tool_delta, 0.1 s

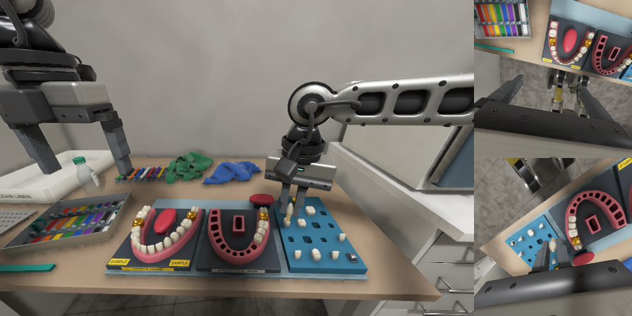R 112 238 253, 0 100 0, -94 0 35, 14. L -241 121 223, 0 100 0, 100 0 -1, 110. Base. Camera 394, 0 43 90, 100 0 0

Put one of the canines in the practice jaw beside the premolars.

R523541501500500516486 L500500500
